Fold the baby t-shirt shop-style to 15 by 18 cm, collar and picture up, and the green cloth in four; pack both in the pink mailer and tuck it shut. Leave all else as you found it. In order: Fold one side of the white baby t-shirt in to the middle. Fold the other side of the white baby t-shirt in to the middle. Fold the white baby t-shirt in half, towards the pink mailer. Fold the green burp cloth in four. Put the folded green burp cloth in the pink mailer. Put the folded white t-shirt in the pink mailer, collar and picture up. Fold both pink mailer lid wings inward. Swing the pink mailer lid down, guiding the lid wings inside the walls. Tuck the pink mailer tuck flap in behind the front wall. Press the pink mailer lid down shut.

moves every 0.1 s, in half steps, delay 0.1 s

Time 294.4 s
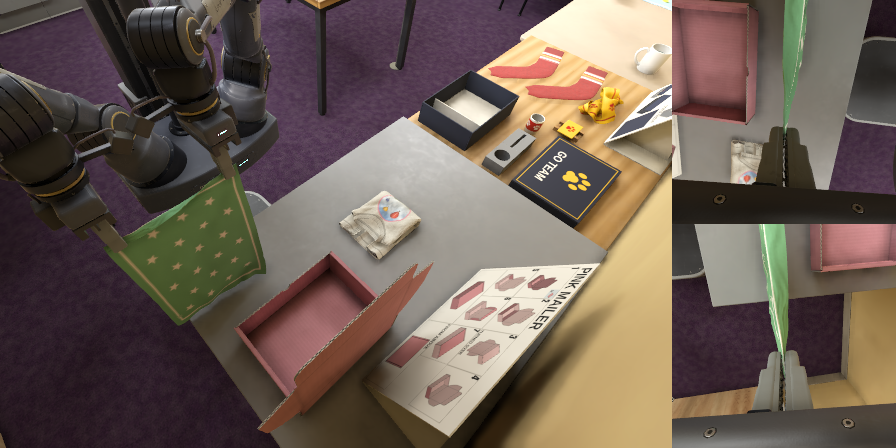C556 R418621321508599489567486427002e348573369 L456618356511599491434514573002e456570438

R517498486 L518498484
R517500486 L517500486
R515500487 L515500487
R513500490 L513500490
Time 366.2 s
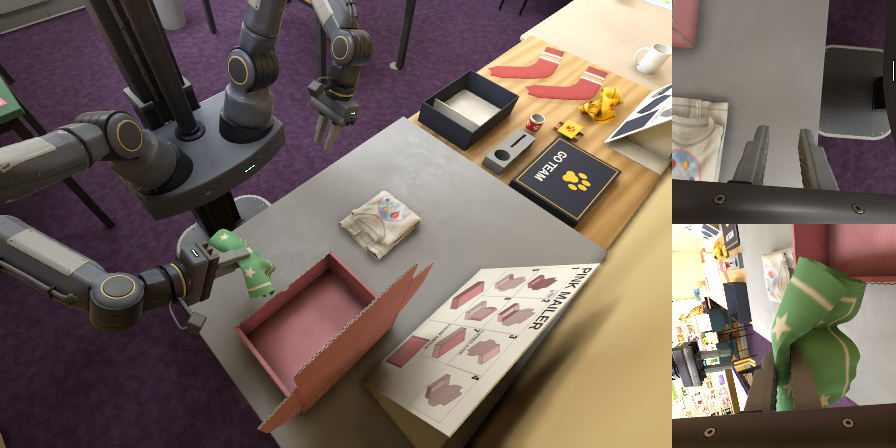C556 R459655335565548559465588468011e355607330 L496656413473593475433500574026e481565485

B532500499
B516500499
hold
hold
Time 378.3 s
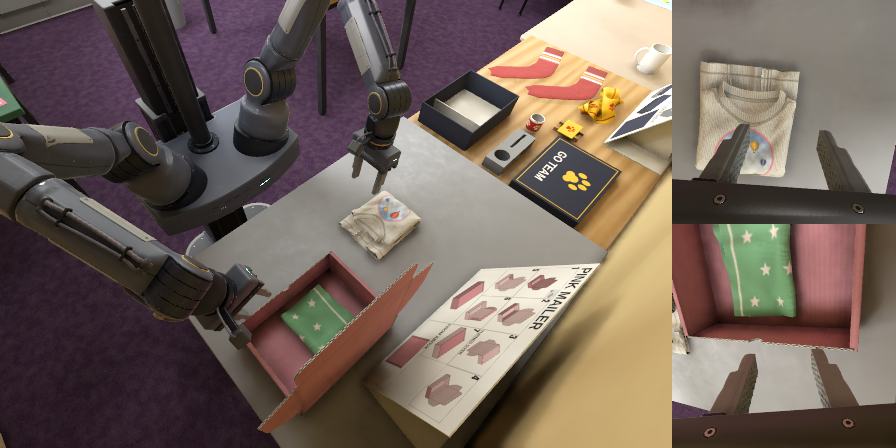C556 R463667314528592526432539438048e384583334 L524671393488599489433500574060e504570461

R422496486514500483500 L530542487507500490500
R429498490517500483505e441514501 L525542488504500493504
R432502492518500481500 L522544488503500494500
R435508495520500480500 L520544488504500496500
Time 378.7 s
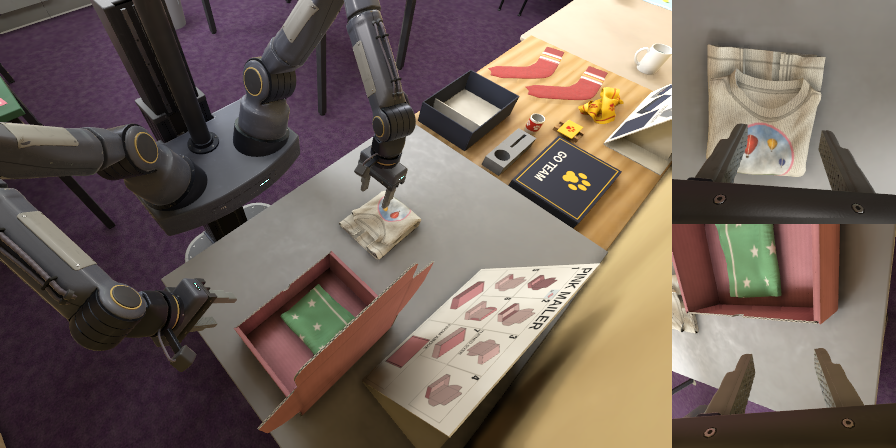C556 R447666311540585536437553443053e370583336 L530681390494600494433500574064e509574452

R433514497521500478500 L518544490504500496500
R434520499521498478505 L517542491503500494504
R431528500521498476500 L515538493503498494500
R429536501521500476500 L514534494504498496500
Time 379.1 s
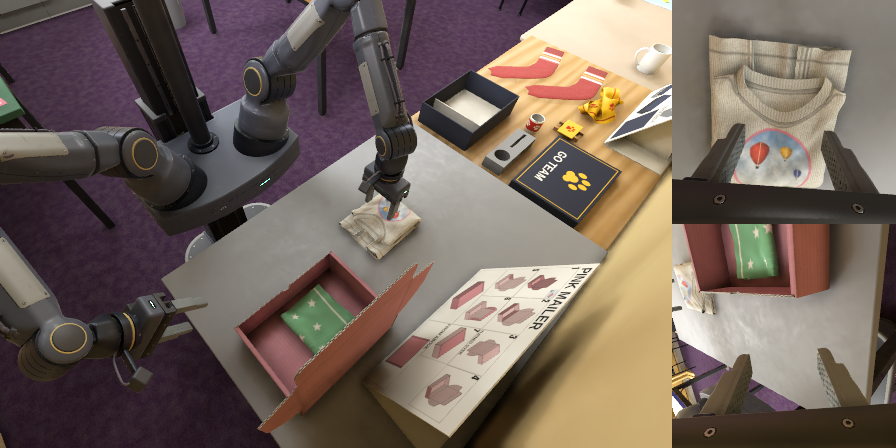C556 R434670310552571547447570452058e360589335 L534690388497600497433500574068e514579445

R434538502521500478500 L510524496504500496500
R438540504521500478505 L504516499
R446540506521500478500 L503506500501500496500
R452540509521500478500 L501500501500500497503
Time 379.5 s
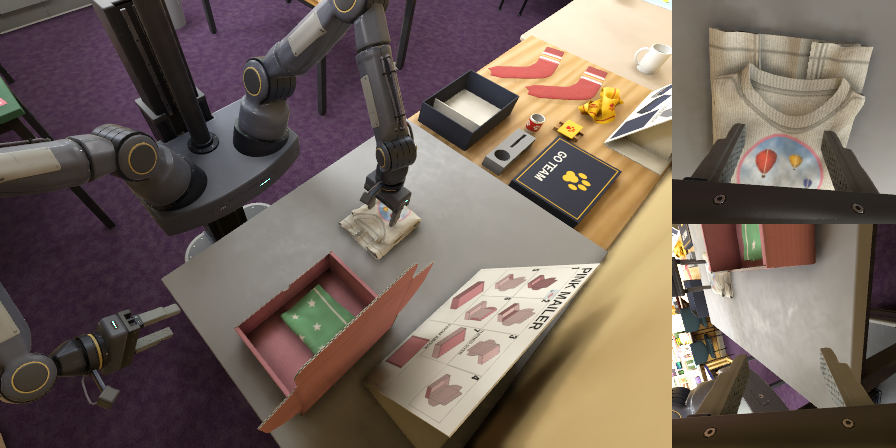C556 R420678310562554557460584464063e350599331 L536695387499600500432500574068e515582440

R462540510519500477500
R472538512519500477503
R482538516517500480500
R489538517515500484500
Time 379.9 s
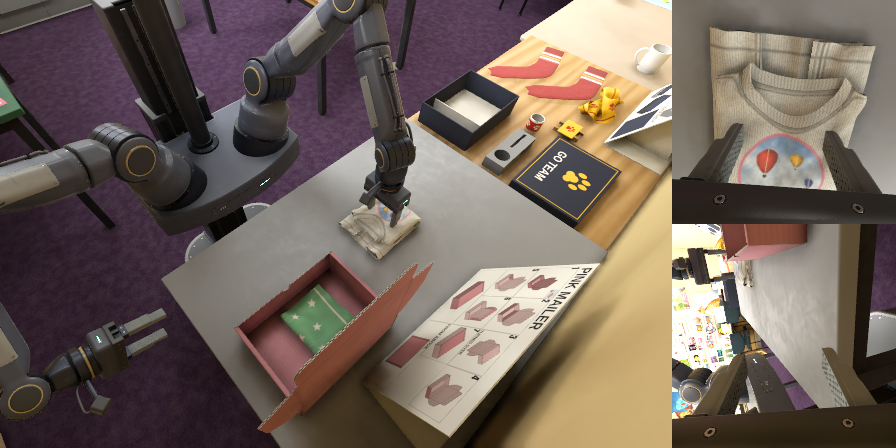C556 R413686312569534563475594477066e343614328 L536695387500600500433500574071e515582439

R493542521514500486500
R497544523514500486503e487570490
R502540521514500486500
R502538518513500484500
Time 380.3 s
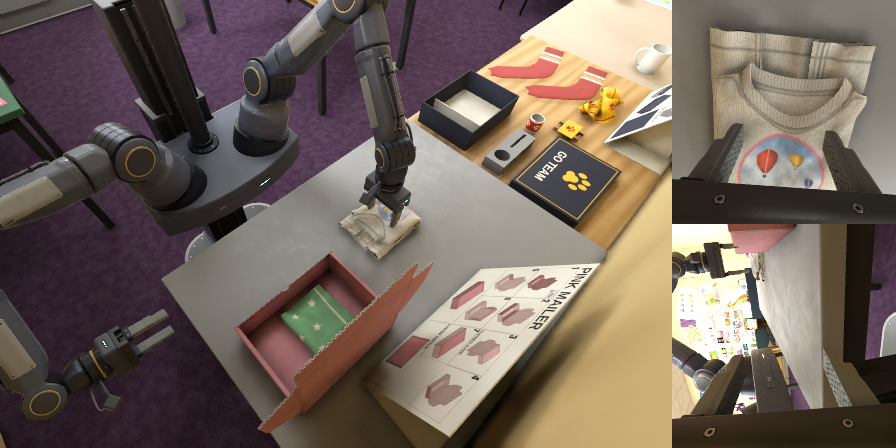C556 R412695316572520566485598487069e340627325 L536695387500600500432500574071e515582440

R502528516513500484500
R502518510513500487500
R502506507508500491500
R501502504
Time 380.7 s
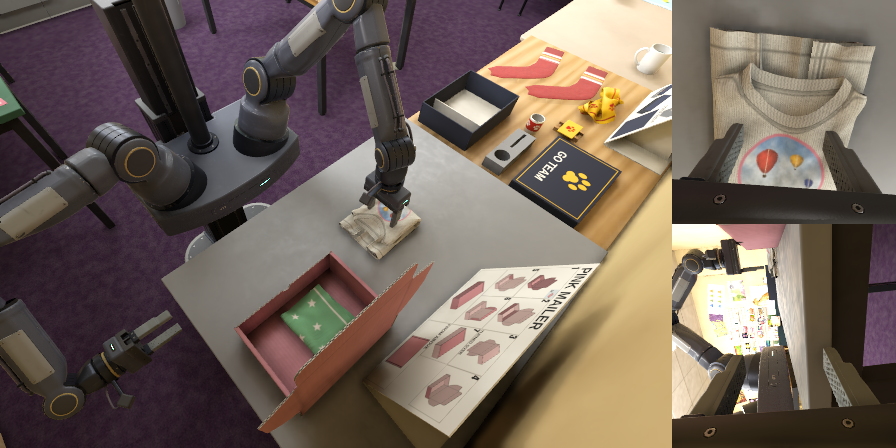C556 R412700318574507567494600495069e339639324 L536695387500600500432500574071e515582440

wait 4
L500500503
R500496503
hold
hold
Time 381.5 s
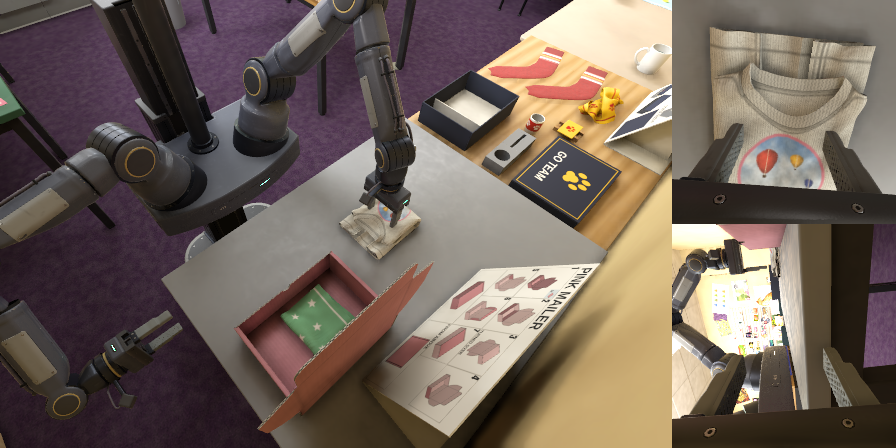C556 R412701318574505567496600497069e339641324 L536695387500600500432500574071e515582440

hold
L501508504
L504518504
L506526506
L506526506
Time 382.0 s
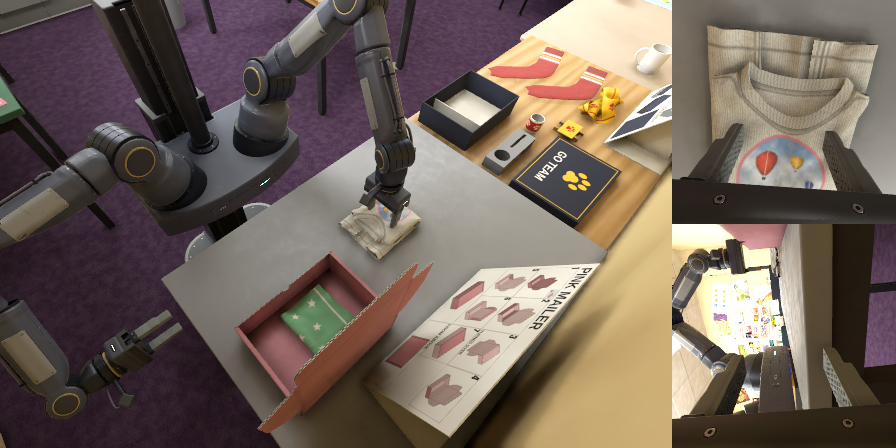C556 R412700318574505567496600497069e339641324 L536697387500600500432500574071e516583439

L504522504
L500516503
L499512501500500500497
L499510501
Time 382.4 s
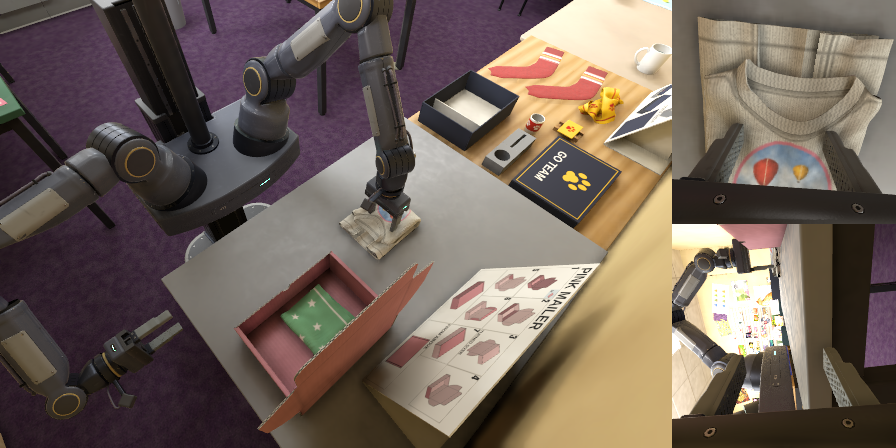C556 R412700318574505567496600497069e339641324 L537701387500600500432500574071e518585437

L501508501
L500506503500500500509
hold
hold
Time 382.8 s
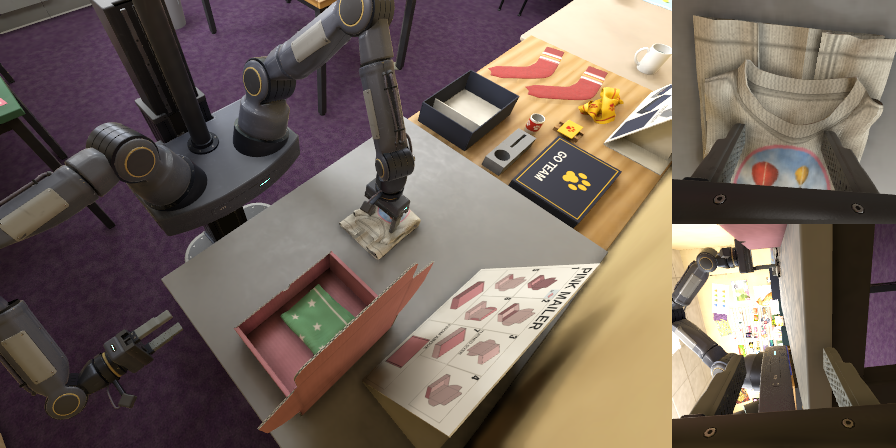C556 R412700318574505567496600497069e339641324 L537703387500600500432500574068e518586436

hold
hold
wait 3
L501502501
L499504501
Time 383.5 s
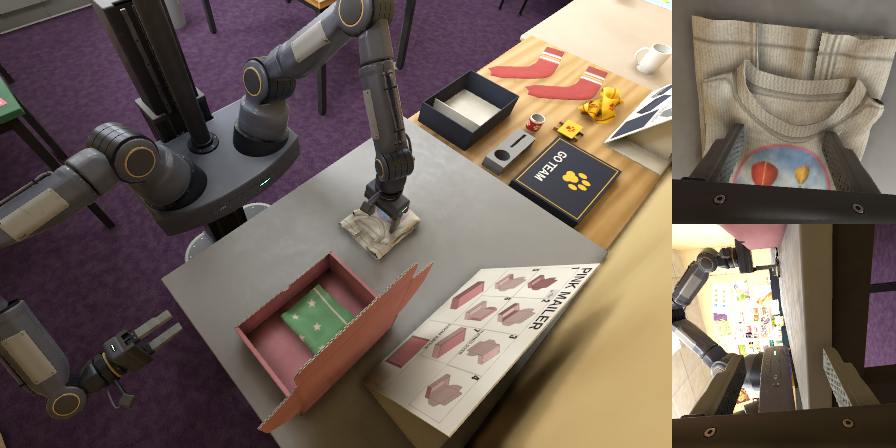C556 R412700318574505567496600497069e339641324 L537703387500600500432500574070e518586436

L494502503
L489500506
L483502509
L475502512
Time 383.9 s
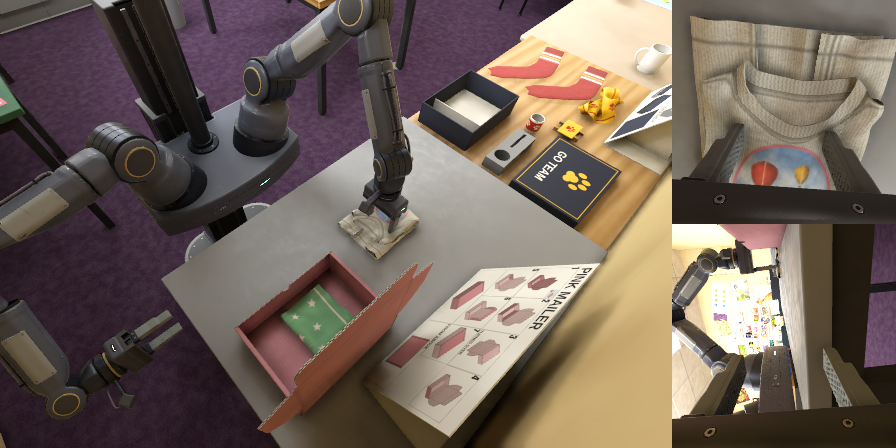C556 R412700318574505567496600497069e339641324 L536703388500600500432500574070e518586436

L469502512
L468502513
L468500513
R501498501 L470500513
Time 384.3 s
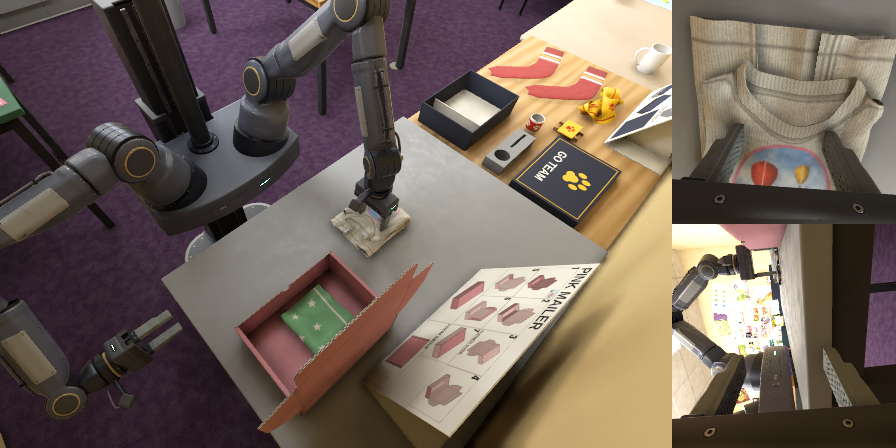C556 R412700318574505567496600497069e339641324 L530704390501600500432500574070e516584436

L478502512
L485502507
hold
hold
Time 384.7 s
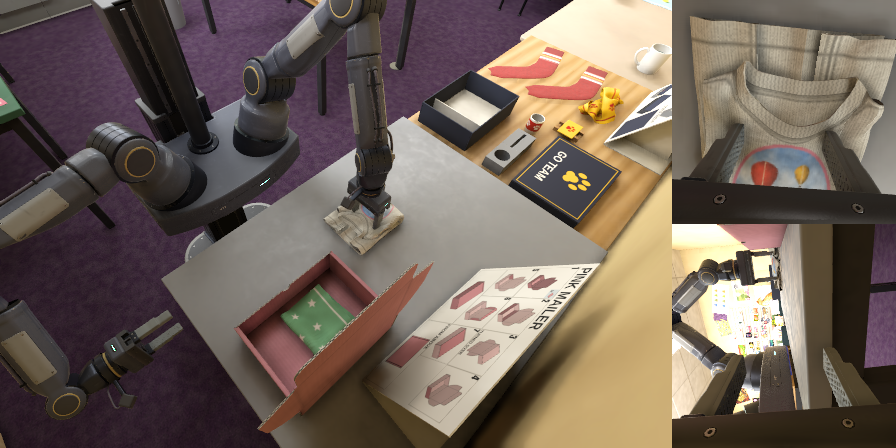C556 R412700318574505567496600497069e339641324 L526704391501600500432500574070e514582436

L499502504
hold
L497500503
L492500503
L485502504
R501500504 L473502505
R503500506 L462500505
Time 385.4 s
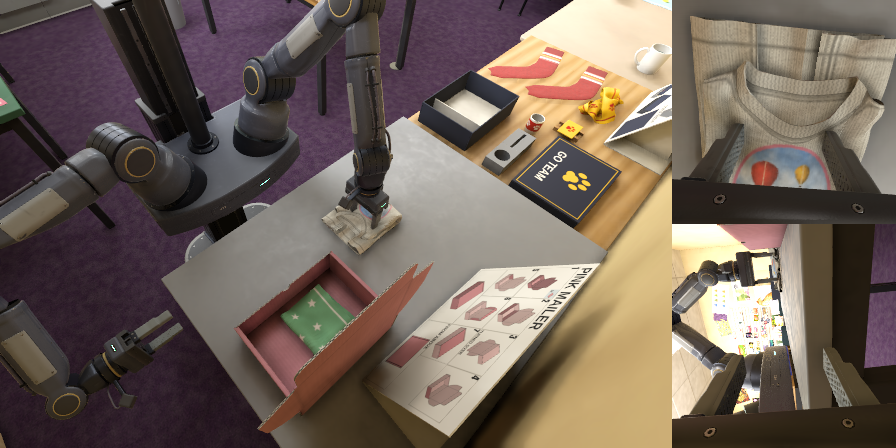C556 R412700318574505567496600497069e339641324 L524704391500600500432500574070e513581436

L452500506
R503498506 L445502505
R504498507 L441502504
R506498506501500499500 L441502501
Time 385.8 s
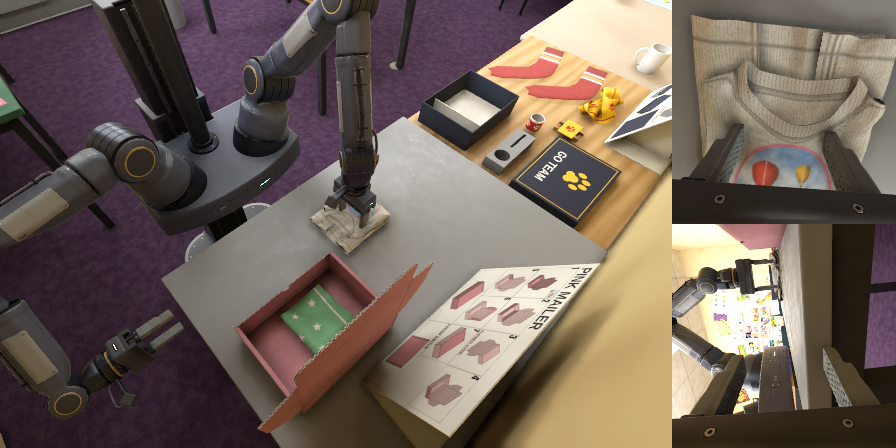C556 R413701319574505567496600497069e339641324 L516704392501600500432500574070e509579434

R506498506 L441500498
R506500506 L445502494
R504500507 L448502488
R504500507 L452502484
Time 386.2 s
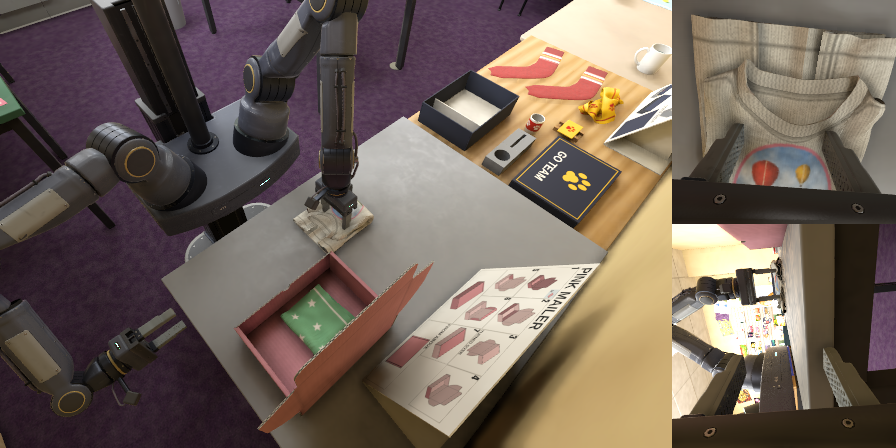C556 R414701319574504567497600497069e339641324 L504703390501600500432500574070e504577430

R504498507 L450500479
R504498507 L449500478
R503498506 L446500475
R503498506 L446502472
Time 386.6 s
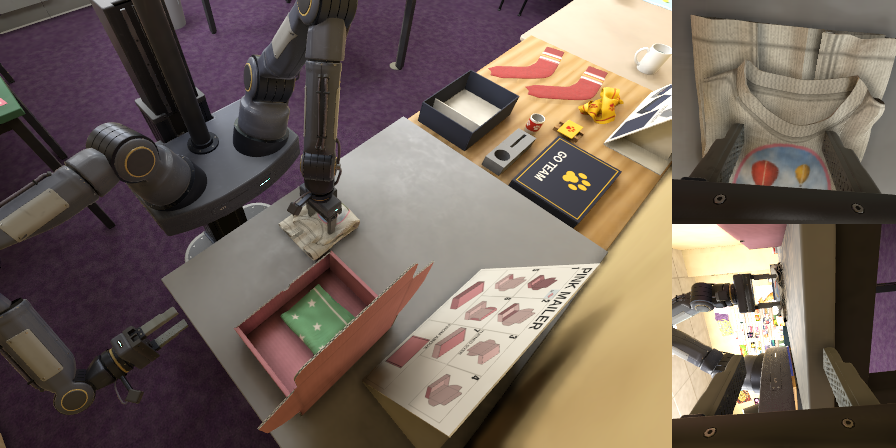C556 R415701320574504567497600497069e339641324 L494703386501600500432500574070e499577425

R504498504 L446502470
R504500504 L444500468
R501500504501500499500 L447500468
L451500467
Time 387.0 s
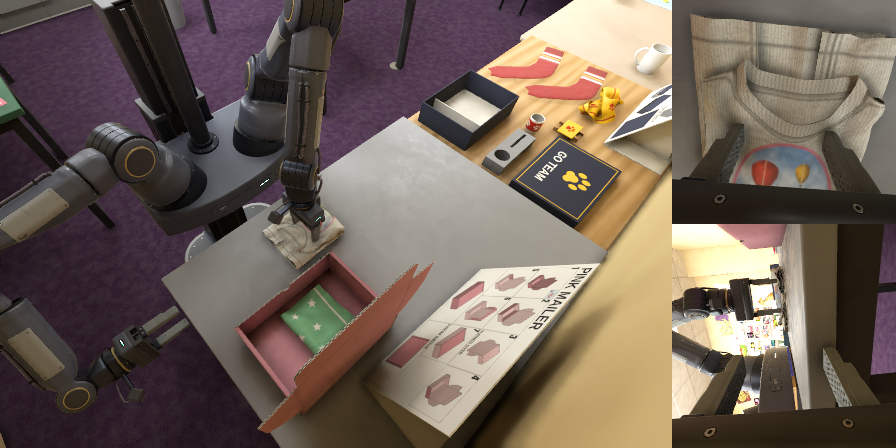C556 R416701321574504567497600497069e340641324 L483703380501600500432500574070e493577418

R500498503 L453500465
L453500465
L451502464
L453500462
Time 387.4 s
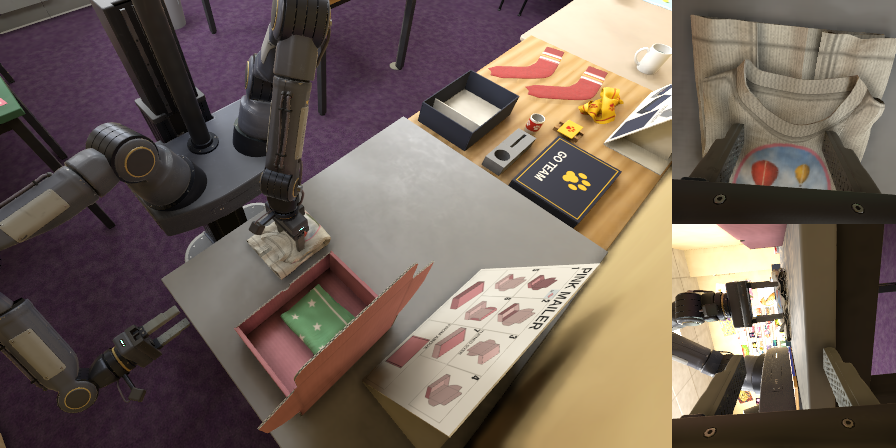C556 R416701321574503567497600498069e340642324 L474703373501600501432500574070e487579413

L453500462
L453500462
L453500462
L456500462
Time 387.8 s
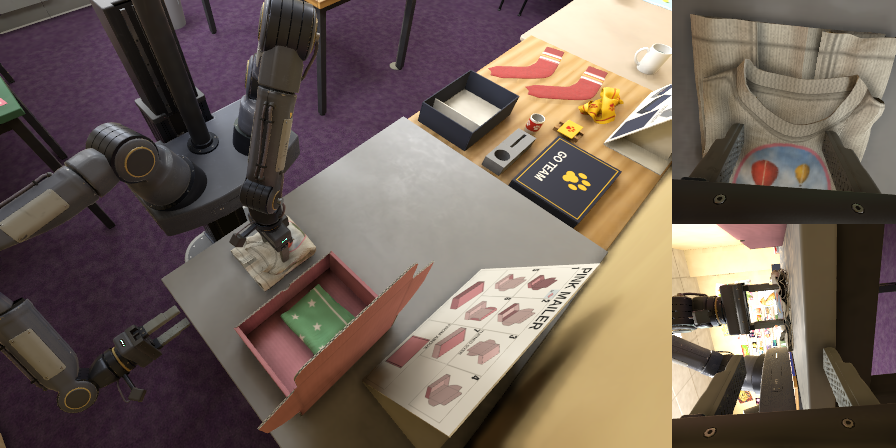C556 R416701321574503567497600498069e340641324 L464703365501600500432500574070e482581407

L456500462
L456502465
L459500465
L460500467
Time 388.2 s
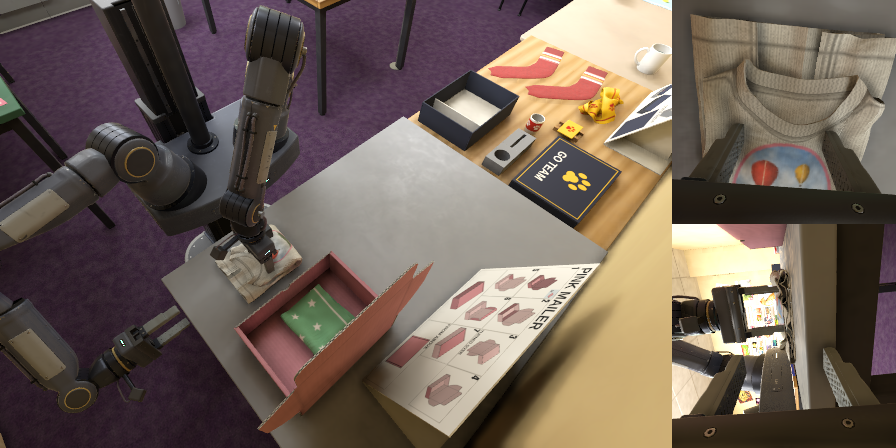C556 R416701321574503567497600498069e340641324 L456703357501600500432500574070e476584402

L460500467
L459500465
L456500462
L456500462
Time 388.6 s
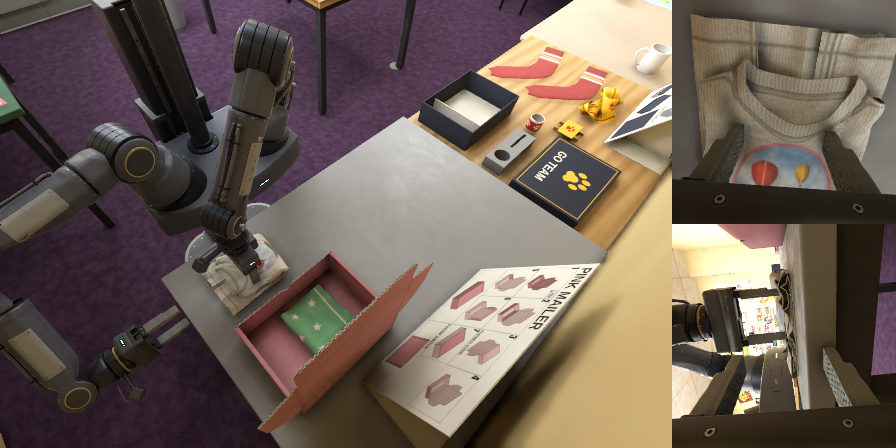C556 R416701321574503567497600498069e340641324 L447703350501600501432500574070e471588398

L456500462
L458502462
L460502464
L461500468
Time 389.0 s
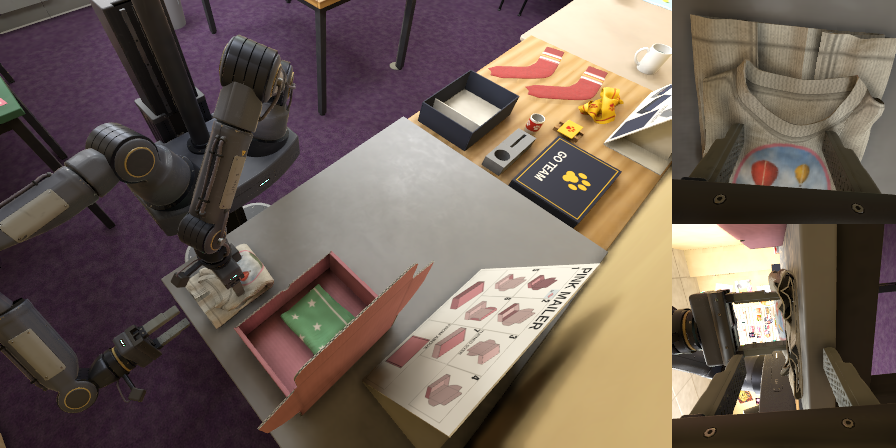C556 R416701321574503567497600498069e340641324 L439703342501600501432500574070e465593394

L466500472
L471500478
L480500483
L489500489
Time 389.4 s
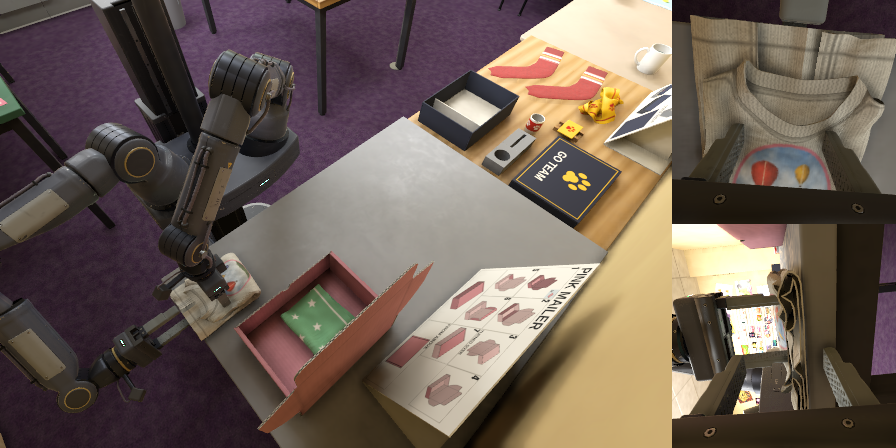C556 R416701321574503567497600498069e340641324 L432703336501600501432500574070e461597391

hold
hold
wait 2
R500500503499500499504 L499500501
R500502503499500499507
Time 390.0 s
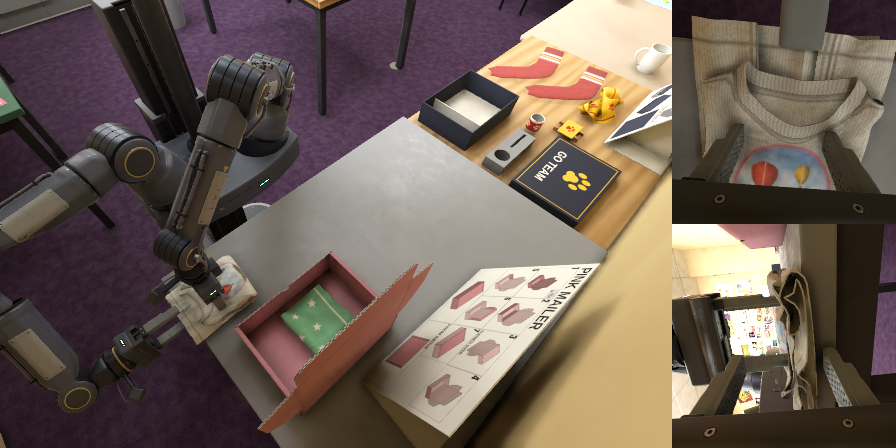C556 R416701321574503567497600498069e340641324 L430703334500600500432500574070e460598390

R500506503 L497502500
R501510501500500500510 L496502499
R501510501 L493500496
R500510503500500500503 L490500493
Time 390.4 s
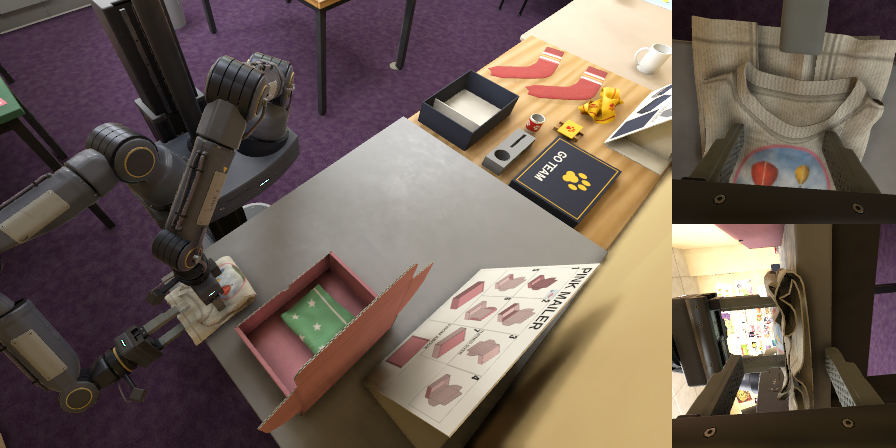C556 R416702321574503567498600498073e340643324 L430704334500600500432500574070e459599390

R500508503 L486500489
R500504503 L484500487
L481500485
R500500503 L480500486
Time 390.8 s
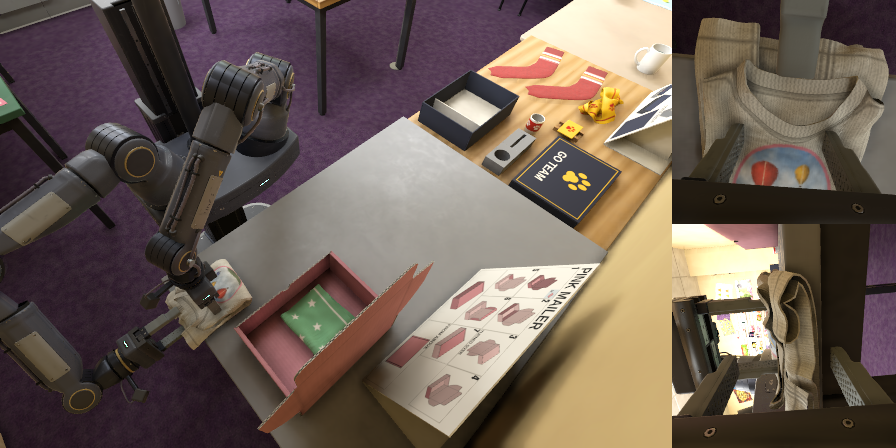C556 R416704321574503567498600498082e340644323 L427703331501600500432500574070e457601389

L477500483
L480500483
L481500485
L484500487
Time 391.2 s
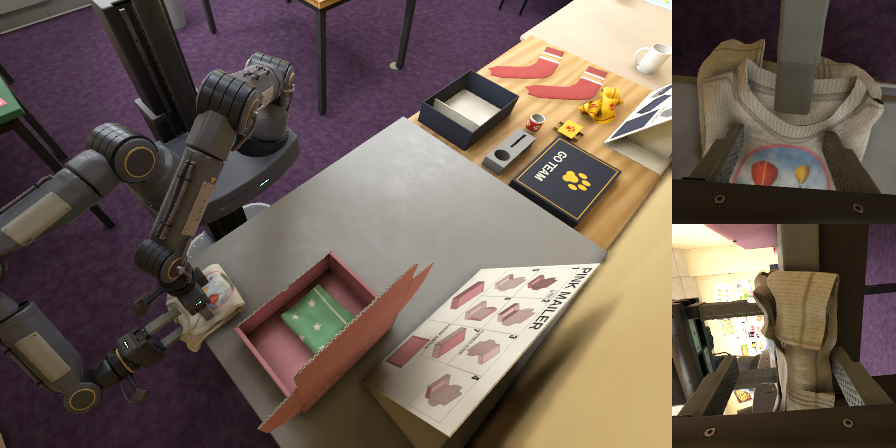C556 R416705321574503567498600498082e340644323 L423703328501600500432500574070e454604387

L489502492
L491500494
hold
hold
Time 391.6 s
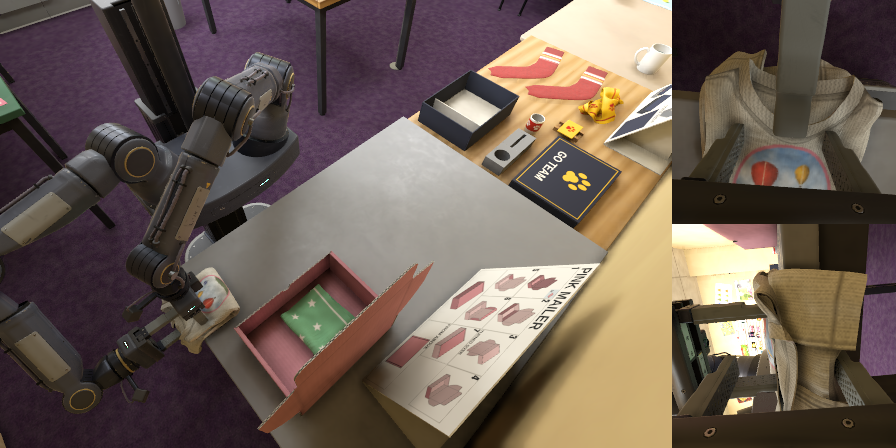C556 R416705321574503567498600498082e340644323 L421703325501600500433500574070e452606386

hold
hold
hold
hold
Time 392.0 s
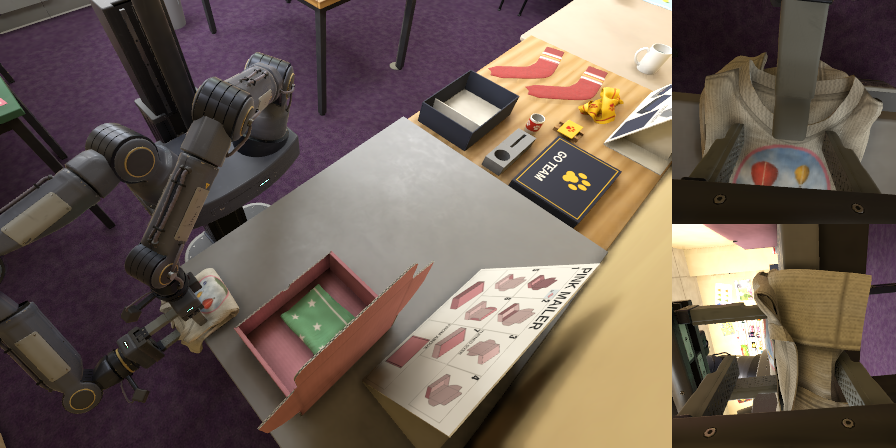C556 R416705321574503567498600498082e340644323 L420703325500600500433500574070e452606386

hold
hold
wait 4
R499500501506502494500
R496502499511504489500
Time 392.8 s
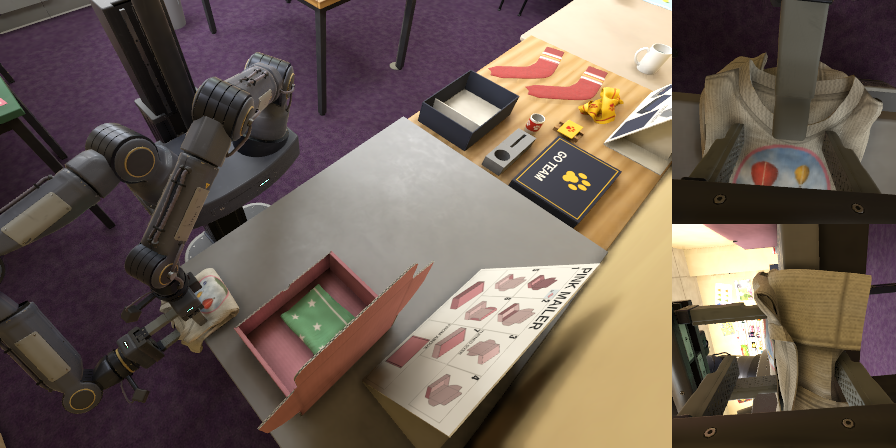C556 R416705321574503567498600498082e340644323 L420703325500600500433500574070e452606386

R494506497515504484500
R493508496517504483503
R494510497517504483500
R494510497515506484500
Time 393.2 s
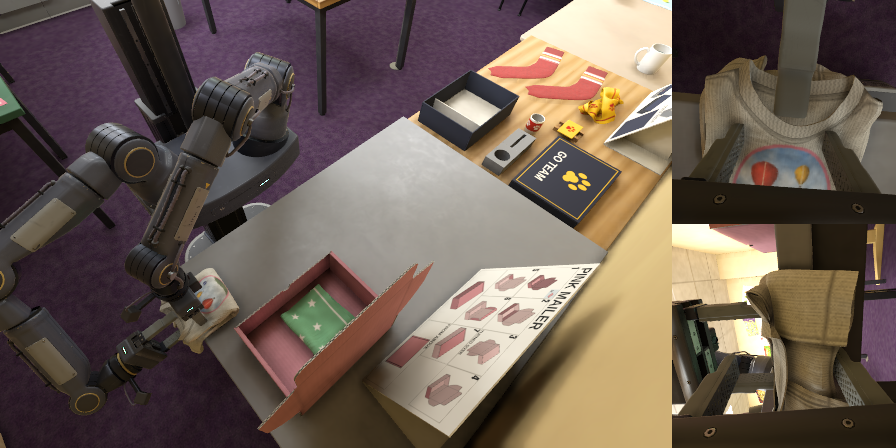C556 R414706320575487564509599509082e340653324 L420703325500600500433500574070e452606386

R494510497514506486500
R494510497514506486500
R494510497513506487500
R494508497513506487500
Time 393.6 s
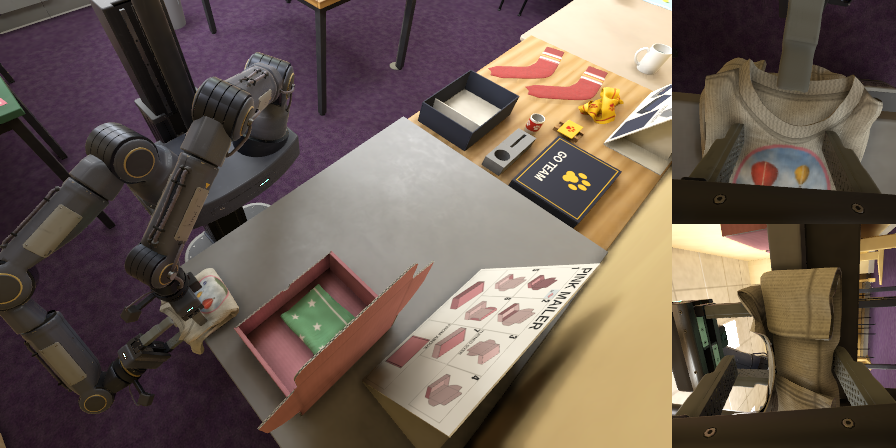C556 R413709319576473559520596519085e341663326 L420703325500600500433500574070e452606386

R494508497514506488500
R496508499514506488500
R496506499514504488500
R497504500513504487500
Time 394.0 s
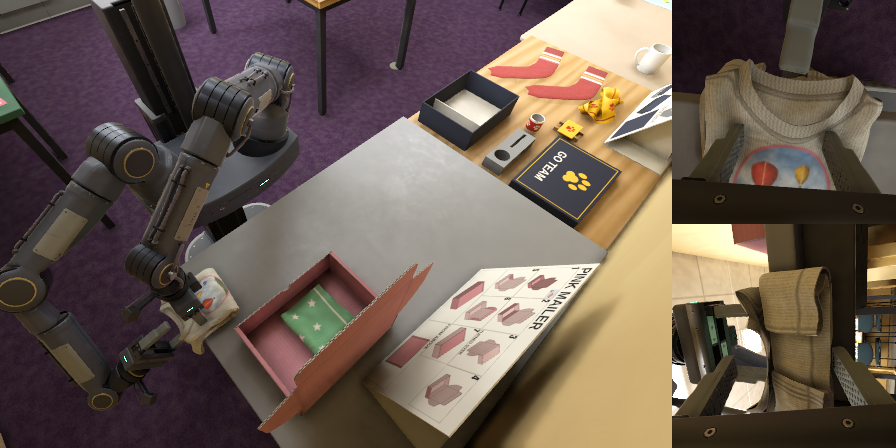C556 R412711318576461553529592527085e342671328 L420703325500600500433500574070e452606386

R499500501508504491500
hold
hold
hold
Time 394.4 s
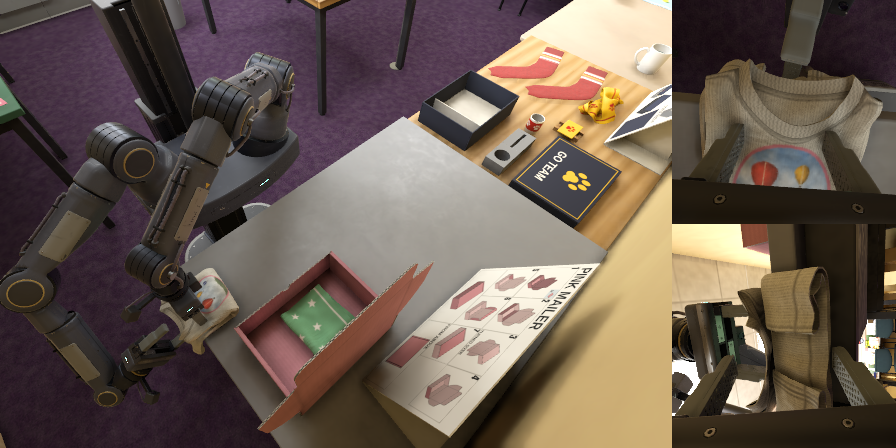C556 R412711318575455549534589531085e343675329 L420703325500600500433500574070e452606386

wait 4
R503498503
R506496506
R509494508501500499500
R507494510
R506494508501500499500
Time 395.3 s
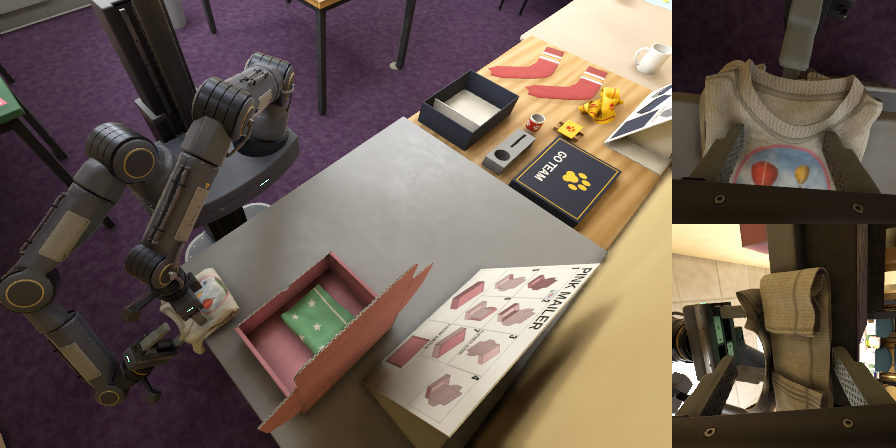C556 R413711318574455549534589531085e343675329 L420703325500600500433500574070e452606386

R504492507
R504492504501500499500
R500492503503500497500
R499492501504500496500
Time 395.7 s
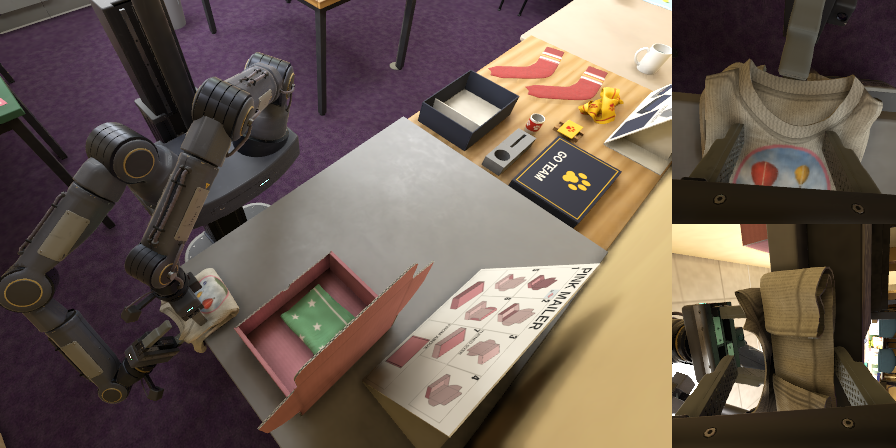C556 R414710319574453548535588532085e342675329 L420703325500600500433500574070e452606386

R497492500503500494497
R496492499501500496500
R493494496503500497500
R490494493503500497500
